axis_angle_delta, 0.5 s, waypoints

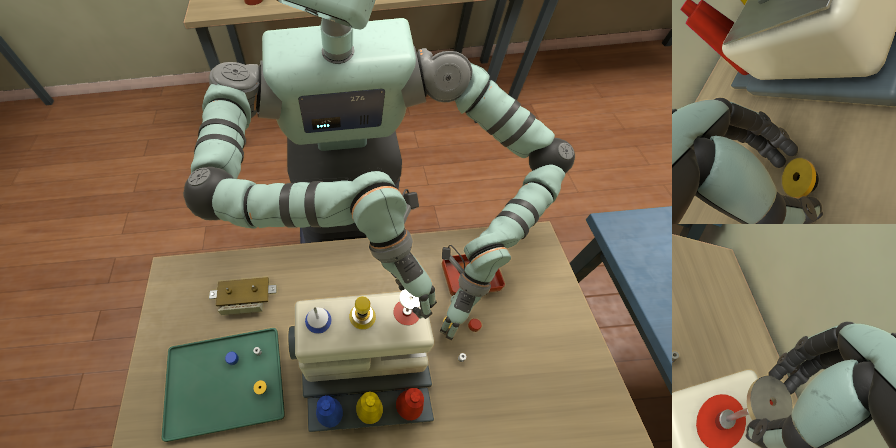R 567 83 277, 0 -1 -100, 87 50 -1, 32, tips 13 17 104, 20 61 105, 5 62 105. L 534 208 19, 0 0 -100, -86 50 0, 36, tips 13 -15 104, 20 -64 105, 5 -64 105. Base. Camera 817 -31 903, -55 -1 -83, 7 100 -6

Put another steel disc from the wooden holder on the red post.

right position: 0.0 0.0 -1.1; rotation: 0.28 0.01 0.96 0.4; gripper: 1.8; thumb: 0.0 0.7 -0.1; index: -0.1 -0.4 0.0; middle: 0.0 -0.4 -0.1
left position: 0.0 0.0 0.0; rotation: 0.91 -0.41 -0.03 0.1; gripper: 3.7; thumb: 0.0 0.0 0.0; index: 0.0 0.0 0.0; middle: 0.0 -0.1 0.1
base: 0.0 -0.1 0.0
